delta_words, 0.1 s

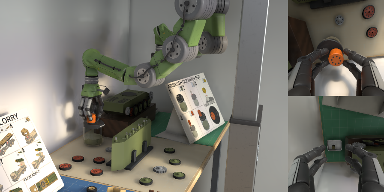R 102 414 2164, 0 100 0, -36 0 -93, 50, tips 18 -33 147, 18 33 147, -18 33 146, -18 -33 147. L -215 505 1670, 0 100 0, -51 -1 -86, 38, tips 19 26 147, 18 -27 146, -18 -27 147, -18 27 146. Base. Camera 639, 1 24 97, 100 -4 0

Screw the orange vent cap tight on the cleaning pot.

R right 0 open 1t500500500i500500500m500500500r500500500 L left 1 ccw 30 close 1t500498500i500501500m500502500r500499500 B500500500
